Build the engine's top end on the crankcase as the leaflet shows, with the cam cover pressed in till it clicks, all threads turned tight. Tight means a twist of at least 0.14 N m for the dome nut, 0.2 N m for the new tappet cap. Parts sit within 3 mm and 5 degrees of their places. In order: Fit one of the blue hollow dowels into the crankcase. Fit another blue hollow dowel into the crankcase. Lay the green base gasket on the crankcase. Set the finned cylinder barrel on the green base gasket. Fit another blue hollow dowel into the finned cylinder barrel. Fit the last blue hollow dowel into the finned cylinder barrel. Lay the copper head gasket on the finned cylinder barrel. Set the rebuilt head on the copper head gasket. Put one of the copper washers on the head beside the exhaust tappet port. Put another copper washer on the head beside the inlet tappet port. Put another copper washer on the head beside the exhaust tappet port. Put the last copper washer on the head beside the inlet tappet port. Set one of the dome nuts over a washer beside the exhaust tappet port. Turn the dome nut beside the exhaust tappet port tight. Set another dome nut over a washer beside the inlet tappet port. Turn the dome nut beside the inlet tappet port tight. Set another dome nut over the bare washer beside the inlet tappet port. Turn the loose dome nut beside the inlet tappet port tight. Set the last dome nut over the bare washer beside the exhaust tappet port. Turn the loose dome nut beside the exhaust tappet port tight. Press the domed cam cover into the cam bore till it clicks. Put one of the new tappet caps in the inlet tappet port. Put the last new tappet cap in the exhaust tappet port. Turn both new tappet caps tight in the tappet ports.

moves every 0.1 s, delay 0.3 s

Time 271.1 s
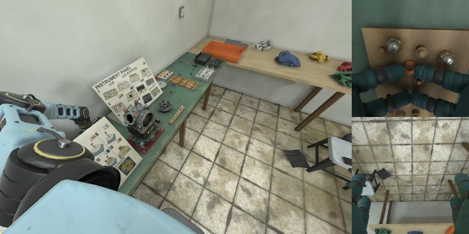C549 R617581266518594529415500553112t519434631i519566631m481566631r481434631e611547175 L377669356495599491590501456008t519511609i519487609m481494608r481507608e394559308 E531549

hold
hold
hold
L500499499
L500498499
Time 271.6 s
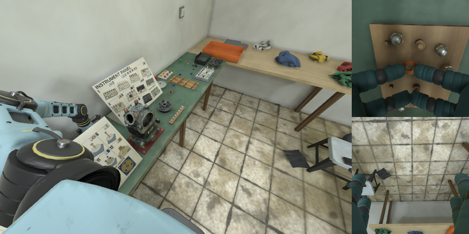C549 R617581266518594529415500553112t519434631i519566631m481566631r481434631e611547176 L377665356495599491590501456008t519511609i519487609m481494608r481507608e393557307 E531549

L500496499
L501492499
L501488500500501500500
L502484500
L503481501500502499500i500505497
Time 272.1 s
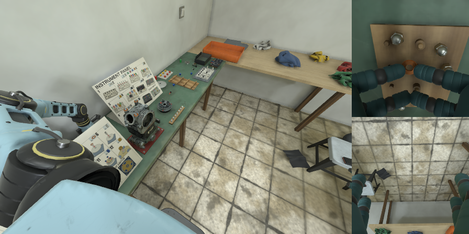C549 R617581266518594529415500553112t519434631i519566631m481566631r481434631e611547175 L377664356495599491590501456008t519511609i519487609m481494608r481507608e393556307 E531549

L505478501500503499500
L507476501500504499500
L509474502500505500500
L511474503499506500500
L512474504499507499500e495493491
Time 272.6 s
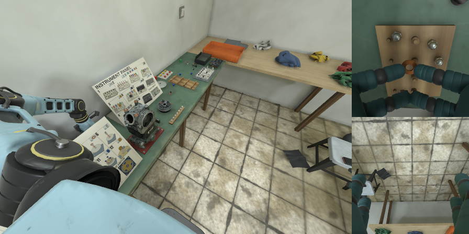C549 R617581266518594529415500553112t519434631i519566631m481566631r481434631e611547176 L378657356495600491588500453008t519511609i519487609m481494608r481507608e391552304 E531549

L513475504500507499500
L514476505500507499500i500505497
L514477505500508499500
L515478505499508499500
L516478505500508499500
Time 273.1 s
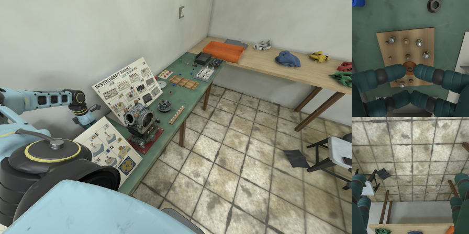C549 R617581266518594529415500553112t519434631i519566631m481566631r481434631e611547176 L383645358495600492583500445007t519511609i519487609m481494608r481507608e388547300 E531549

L516478505500507499500
L516478505500507499500
L516478505499507499500
L517479506499508500500
L517479506500508500500
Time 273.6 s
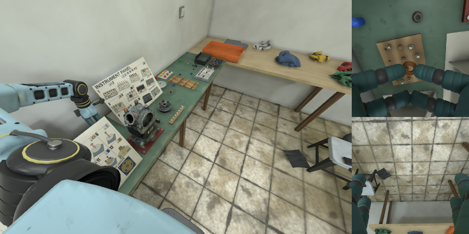C549 R617581266518594529415500553112t519434631i519566631m481566631r481434631e611547176 L390635361495600492576499435007t519511609i519487609m481494608r481507608e387545298 E531549

L517479506500508499500
L517479506500507499500
L518479505500507499500
L518480505500507499500
L517480505500508499500
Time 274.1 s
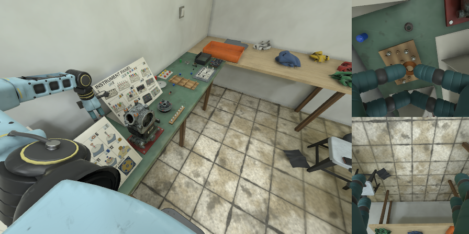C549 R617581266518594529415500553112t519434631i519566631m481566631r481434631e611547175 L397626364495600493568498427007t519511609i519487609m481494608r481507608e387544297 E531549

L518480506500508500500
L518480505500508500500
L519480504499507500500
L520481504500507499500
L520481504500507499500
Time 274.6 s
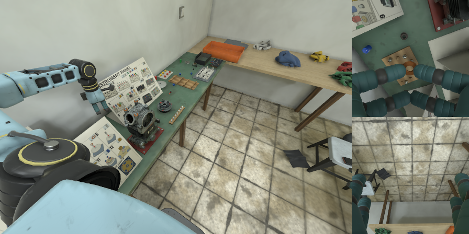C549 R617581266518594529415500553112t519434631i519566631m481566631r481434631e611547176 L405617367494600493559498419007t519511609i519487609m481494608r481507608e388544299 E531549

L520482503500507500500
L521482501500507500500
L522483501500506500500
L523484500500506500500
L523484500501506500500
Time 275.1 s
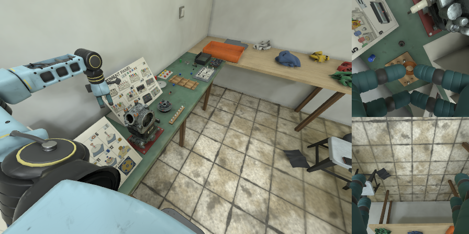C549 R617581266518594529415500553112t519434631i519566631m481566631r481434631e611547176 L414609369494600493549497413007t519511609i519487609m481494608r481507608e389546301 E531549

L523485499501507500500
L523486499500507500500
L524488499500507500500
L525491499500507500500
L526493498501507500500
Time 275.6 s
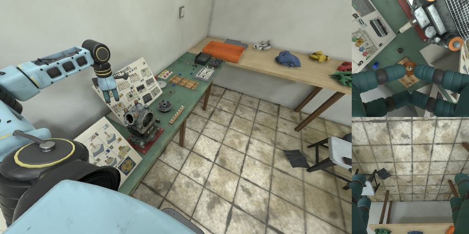C549 R617581266518594529415500553112t519434631i519566631m481566631r481434631e611547175 L425602369493600495540498409007t519511609i519487609m481494608r481507608e391547304 E531549

L526496497501508500500
L526498496501508500500
L526501496500508500500
L526503495500508500500
L526506495500508500500
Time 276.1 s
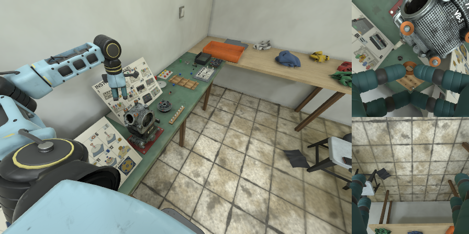C549 R617581266518594529415500553112t519434631i519566631m481566631r481434631e611547175 L436598369492600497529499404007t519511609i519487609m481494608r481507608e394550309 E531549

L525507495500508500500
L524508495500508500500e509505511
L522507496500507500500
L519506497501506500500
L516506497500505501500
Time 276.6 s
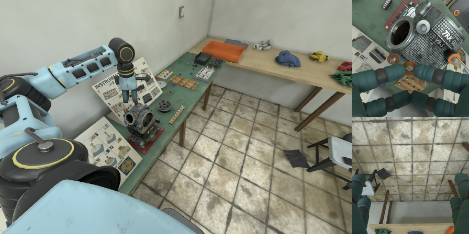C549 R617581266518594529415500553112t519434631i519566631m481566631r481434631e611547175 L448601367491600498517499402007t519511609i519487609m481494608r481507608e398554314 E531549

L512504497500504500500
L509503497500503500500
L506502498500502500500
L503501498
L501500499500501500500
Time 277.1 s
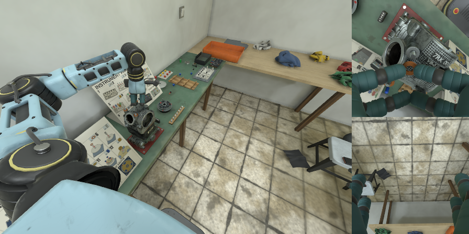C549 R617581266518594529415500553112t519434631i519566631m481566631r481434631e611547175 L455604366490600498509499400007t519511609i519487609m481494608r481507608e402556318 E531549

hold
hold
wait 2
L498499499
hold
hold
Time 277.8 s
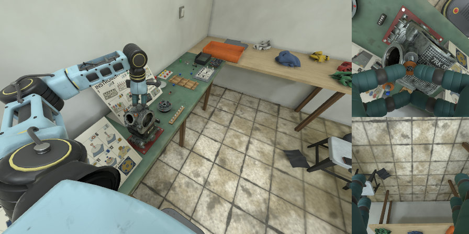C549 R617581266518594529415500553112t519434631i519566631m481566631r481434631e611548175 L456604366490599499507499400007t519511609i519487609m481494608r481507608e403557318 E531549

hold
L500501498
L501503498
L502505498
L503507498
L502509498
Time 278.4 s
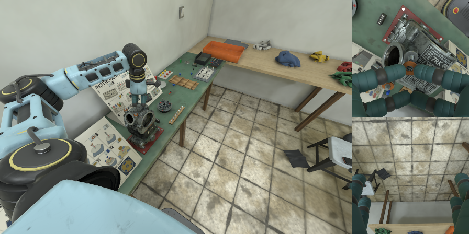C549 R617581266518594529415500553112t519434631i519566631m481566631r481434631e611547175 L456604366490599499507499400007t519511609i519487609m481494608r481507608e402557318 E531549

L500509498
L499506499
L499504499
L500502499
hold
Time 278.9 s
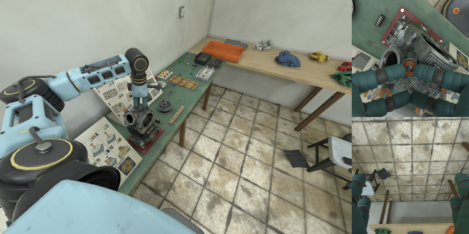C549 R617581266518594529415500553112t519434631i519566631m481566631r481434631e611547175 L457608365490599499507499400007t519511609i519487609m481494608r481507608e403557318 E531549

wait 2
Lt500499499i500503498m500501499r500499499
Lt500501500i500501500m500501500r500501500
Lt500502500i500498500m500498500r500502500
Lt500505500i500495500m500495500r500504500
Lt500507500i500492500m500489500r500510500
Li500495500m500490501r500509501
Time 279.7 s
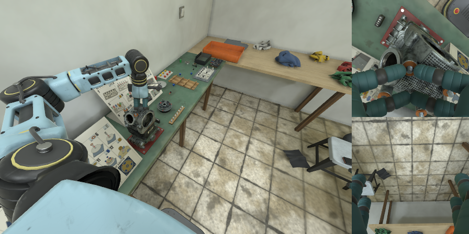C549 R617581266518594529415500553112t519434631i519566631m481566631r481434631e611547175 L457609365490599499507499400007t519511609i519488609m481494608r481507608e403557318 E531549

Lm500492501r500508501
hold
L499498499
L499495499
L499489499
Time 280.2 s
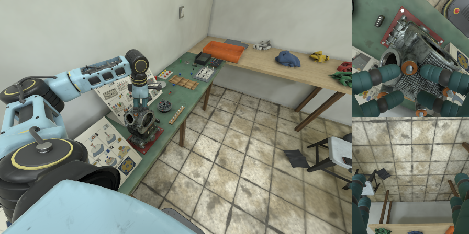C549 R617581266518594529415500553112t519434631i519566631m481566631r481434631e611547175 L457609365490599499507499400021t519518609i519481609m481484609r481516608e403557318 E531549

L500481499
L500476499
L500477498
L499483499
L500491499
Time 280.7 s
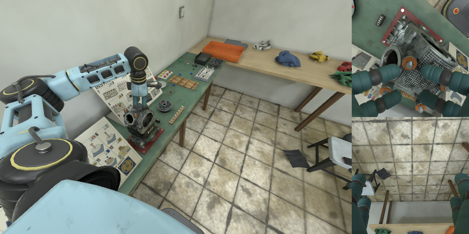C549 R617581266518594529415500553112t519434631i519566631m481566631r481434631e611547175 L457604365490600499507499400021t519519609i519481609m481482609r481518609e403557319 E531549

hold
hold
hold
L493499500500502500500i500501500
L486498502500504499500
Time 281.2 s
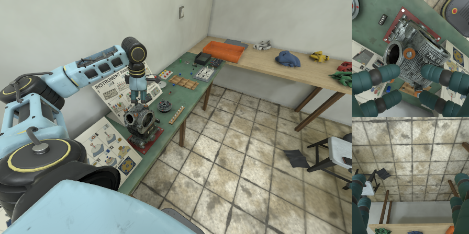C549 R617581266518594529415500553112t519434631i519566631m481566631r481434631e611547175 L457599365490599499507499400021t519519609i519481609m481482609r481518609e403556319 E531549

L473497506499508499500
L462498509499511498500
L449503511499515497500
L440510511499518497500
L436520508499519497500
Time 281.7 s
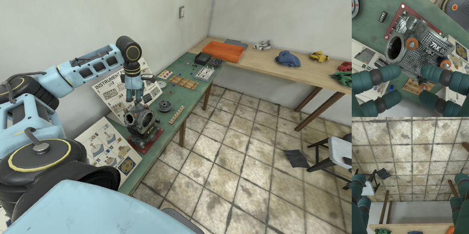C549 R617581266518594529415500553112t519434631i519566631m481566631r481434631e611548175 L451598367491600498501499400020t519519609i519482609m481482609r481518609e401555317 E531549

L435529505499519496500
L438539501499519496500
L442546497499518497500
L447553492500517497500
L452557488501516498500
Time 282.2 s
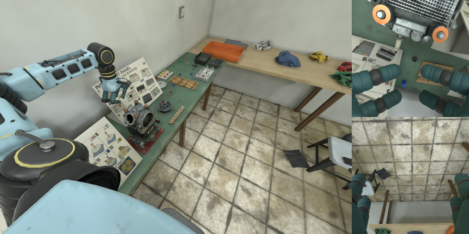C549 R617581266518594529415500553112t519434631i519566631m481566631r481434631e611548175 L425607371496600498473497404020t519519609i519482609m481482609r481518609e392549306 E531549

L458561482501516498500e495501491
L464563478502516499500t500499500
L470564476502515499500
L475563475502513500500
L481556477502511501500
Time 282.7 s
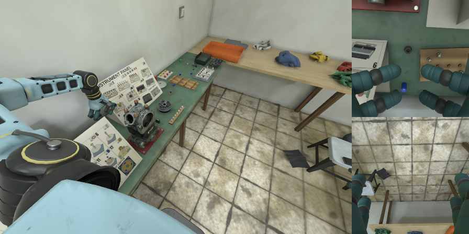C549 R617581266518594529415500553112t519434631i519566631m481566631r481434631e611547175 L403632367500600498449498414020t519519609i519482609m481482609r481519609e388546300 E531549

L485547481502509501500
L490535486501507501500
L493523490
L497512494
hold
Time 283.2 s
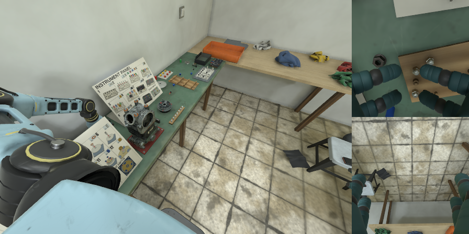C549 R617581266518594529415500553112t519434631i519566631m481566631r481434631e611547175 L393657358500600500434500425019t519518609i519482609m481482609r481519609e389550302 E531549

hold
hold
hold
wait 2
L501499499
hold
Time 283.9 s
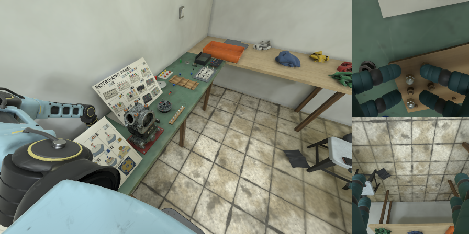C549 R617581266518594529415500553112t519434631i519566631m481566631r481434631e611547176 L392662357500600500433500426019t519518609i519482609m481482609r481519609e390552303 E531549

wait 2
L500503499500503500500
L499507498500505499500
L499513498500506499500
L499517498501506500500
L500517499501504500500
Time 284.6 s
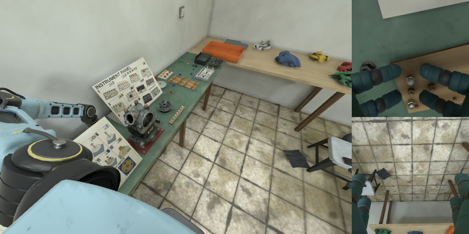C549 R617581266518594529415500553112t519434631i519566631m481566631r481434631e611547176 L392663357500600500431500427019t519518609i519482609m481482609r481519609e390552304 E531549

L500514499
L500510499
L500506499
hold
hold
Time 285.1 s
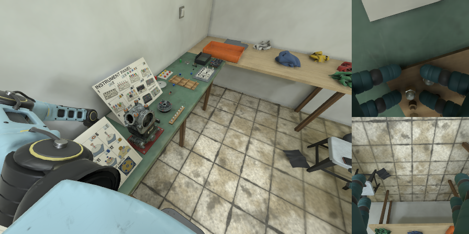C549 R617581266518594529415500553112t519434631i519566631m481566631r481434631e611547175 L392669356500600500427501432019t519518609i519482609m481482609r481519609e392556306 E531549

L500501499t500501501r500500501
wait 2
Lt500496501i500505500m500505501r500495501
hold
Lt500495500i500505500m500505500
Lt500495500i500505500m500505500r500495500
Lt500495500i500505500m500505500r500495500
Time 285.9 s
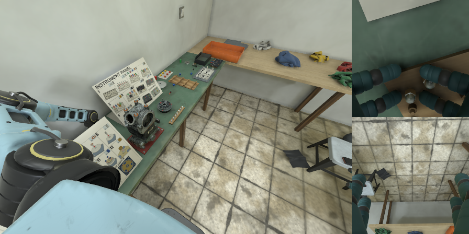C549 R617581266518594529415500553112t519434631i519566631m481566631r481434631e611547176 L392670356500600501427501432016t519516609i519484609m481483609r481517609e392557307 E531549

Lt500495500i500505500m500499500r500501500
Lt500495500i500505500m500499500r500501500
Lt500495500i500505500
Lt500501500i500501500m500502500r500499500
Lt500500499i500502497m500504498r500496498
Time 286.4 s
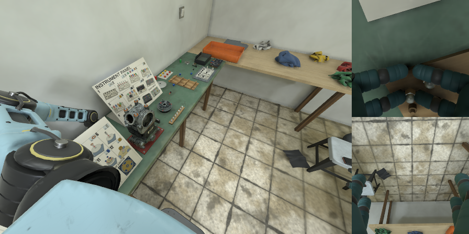C549 R617581266518594529415500553112t519434631i519566631m481566631r481434631e611547176 L392670356500600501427501432002t519509609i519490609m481487609r481513609e392557307 E531549

Li500503497m500505498r500495498
L500499499t500498499m500505498
L500496499r500495498
L500490499500501500500
L501482500500502500500
L502471502499504499500
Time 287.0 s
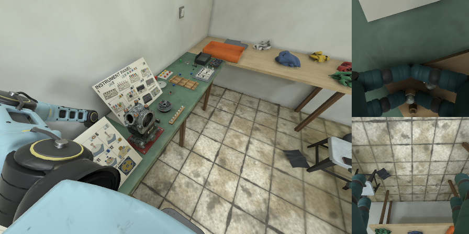C549 R617581266518594529415500553112t519434631i519566631m481566631r481434631e611547176 L392670356500600501427501432000t518507608i519494608m481488609r481513608e392557307 E531549

L504461503499506499500
L506450506499509498500
L508442507499512498500t500501500i500501499m500503498r500497499
L511435509498515498500t500501500
L515432509498517498500t500500499
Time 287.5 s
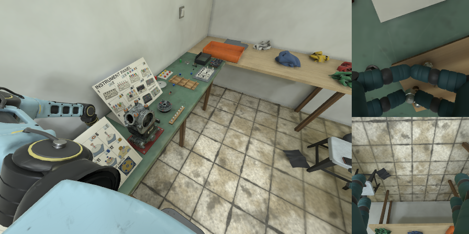C549 R617581266518594529415500553112t519434631i519566631m481566631r481434631e611547175 L393659357501600500423501436000t518506608i519494608m481488609r481512609e390551303 E531549

L520432509498517498500t500499499e494489483
L525434507499517498500i500502499m500504498r500496498
L532438505500517499500t500499500i500501499m500503498r500497498
L538442501500516500500
L546450497500516501500
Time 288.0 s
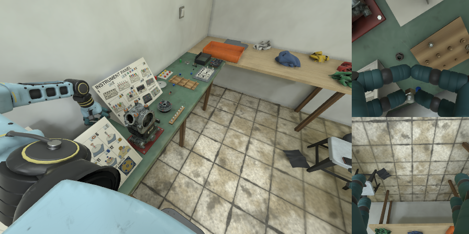C549 R617581266518594529415500553112t519434631i519566631m481566631r481434631e611547176 L399630361503600498410502455000t518507608i519494608m481487609r481513609e386542295 E531549

L553458494501515501500
L556469490501515501500
L555479487501515500500
L549490485501514500500
L541497485501511500500
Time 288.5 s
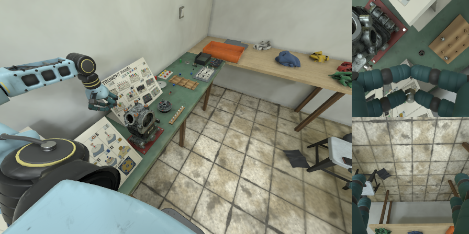C549 R617581266518594529415500553112t519434631i519566631m481566631r481434631e611547176 L418608361501600499402501478000t519507608i519493608m481487609r481513609e386541293 E531549

L530501486501508500500
L519502489500505500500
L510502493500503499500
hold
hold
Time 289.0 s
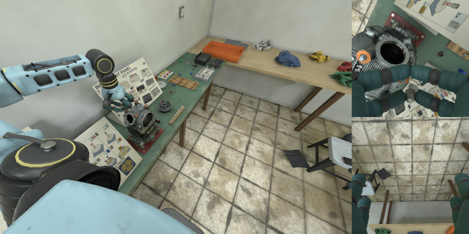C549 R617581266518594529415500553112t519434631i519566631m481566631r481434631e611547176 L437604355500600501400500496000t519507608i519493608m481487609r481513609e387542297 E531549

L500500499500500500500
hold
hold
L499499499
hold
L499501499
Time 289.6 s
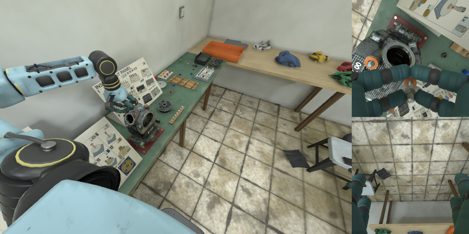C549 R617581266518594529415500553112t519434631i519566631m481566631r481434631e611547176 L439605354500600500400500498000t519507608i519493608m481487609r481513609e387543297 E531549

L500504499
L500507499
L500507500500501500500
L499507500500504500500
L498505499500509500500
L496503499500521500500
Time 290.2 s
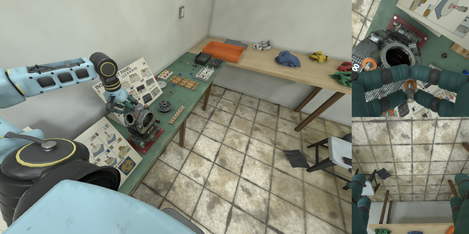C549 R617581266518594529415500553112t519434631i519566631m481566631r481434631e611547176 L439606354500600500400500498000t519507608i519493608m481487609r481513609e387543298 E531549

L495501499500532500500
L494500500500540500500
L493500501500543500500
L494500502500545500500
L494500503501545500500
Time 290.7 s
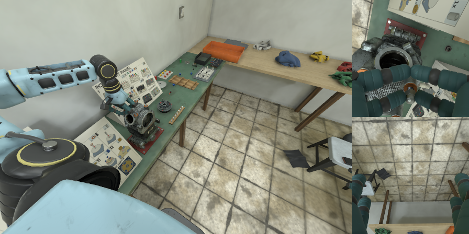C549 R617581266518594529415500553112t519434631i519566631m481566631r481434631e611547175 L437608355500600500403500526000t519507608i519493608m481488609r481513609e387543297 E531549

L495500504501545500500
L496500504500544500500m500503499
L497500503500537500500
L498500502500529500500
L499499501501517500500
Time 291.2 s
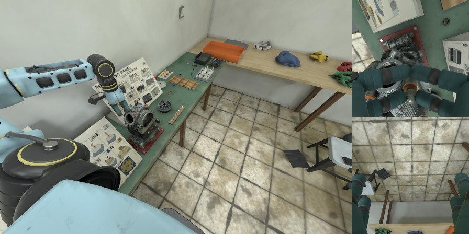C549 R617581266518594529415500553112t519434631i519566631m481566631r481434631e611547175 L435608356501600500442500582000t519507608i519493608m481488609r481513609e387542297 E531549

hold
hold
hold
hold
Lt500502500i500498500m500501499r500498499
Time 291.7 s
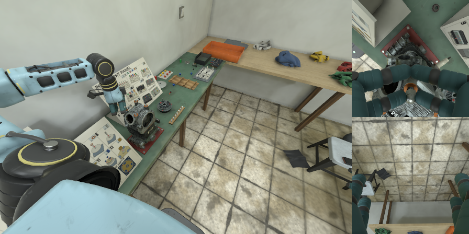C549 R617581266518594529415500553112t519434631i519566631m481566631r481434631e611547175 L434608358501600500472500596000t519507608i519493608m481488609r481513609e387542297 E531549

Lt500507501i500493501m500497500r500501500
Lt500510501i500490501m500495500r500503500
Lm500495500r500504500
hold
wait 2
L500500499
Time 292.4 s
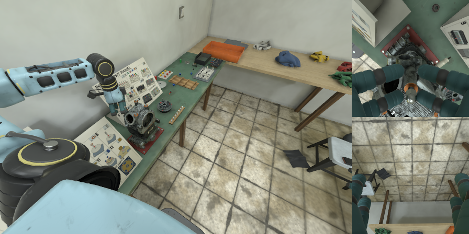C549 R617581266518594529415500553112t519434631i519566631m481566631r481434631e611547175 L434608358501600500472500596015t518516609i519485609m481484609r481516609e388542298 E531549

L504500500
L508501502r500499500
L506501506500500501500
L500500509
L494500505
L490499498
L486499495m500501500e495497490
